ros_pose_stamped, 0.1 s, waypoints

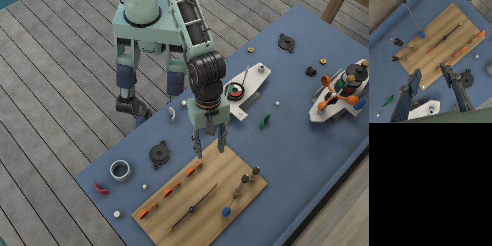R 570 332 195, 26 13 -96, 44 -90 0, 54. Base. Camera 926 315 1004, -46 -8 -88, -17 99 0
pose: {position: {x: 0.5697, y: 0.3320, z: 0.1949}, orientation: {x: -0.964, y: -0.224, z: -0.142, w: 0.035}}
gripper: {position: 0.0538}
base: {forward: 0.0000, left: 0.0000, turn_left: 0.000}

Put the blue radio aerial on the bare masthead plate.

pose: {position: {x: 0.6276, y: 0.3580, z: 0.1476}, orientation: {x: -0.946, y: -0.269, z: -0.176, w: 0.051}}
